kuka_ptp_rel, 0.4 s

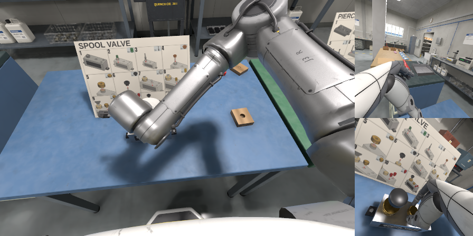R joints 93 21 -101 127 55 -96 148, 477 62 79, 0 0 -100, 95 -31 0, 15, tips 15 28 135, 17 70 136, 7 48 68, -11 46 60. L joints -29 81 58 144 -135 98 -57, 413 516 329, 75 6 -66, -7 -98 -17, 104, tips 9 10 133, 25 -112 135, 6 -113 135, -11 -113 131. Torso joints 739. Base. Head -6 54. Camera 127 -3 578, 58 -6 -81, -10 -100 0

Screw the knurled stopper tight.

R: PTP_REL {A1 0.64, A2 11.86, A3 -9.44, A4 2.91, A5 -25.09, A6 32.14, A7 -36.57}
R: GRIP(19.7)
R: SET_thumb({thumb_x -0.3, thumb_y -4.0, thumb_z 0.1})
R: SET_index({index_x -0.2, index_y 2.9, index_z 0.1})
L: PTP_REL {A1 -0.14, A2 -0.22, A3 -0.08, A4 -0.09, A5 -0.18, A6 -0.26, A7 -0.13}
